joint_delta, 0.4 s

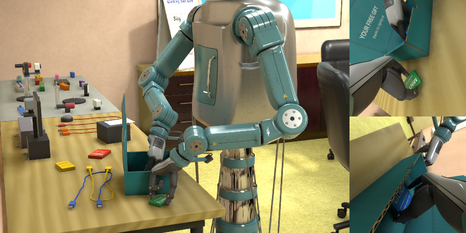R joints 43 14 -95 92 2 -49 21, 361 64 802, 41 -12 -91, 27 96 0, 56, tips 15 -2 125, 15 95 126, 6 44 68. L joints -10 29 -10 106 41 -48 -51, 371 254 795, 24 17 -96, -56 83 0, 25, tips 15 -18 124, 15 -73 125, 6 -44 68. Torso joints 397. Base. Camera 802 1771 1416, -30 -93 -23, -95 31 -2

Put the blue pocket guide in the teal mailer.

R530517513581539437484500t500499500i500500500m500500506 L496505516545493461523486t500495499i501506499m500499497 B500500500
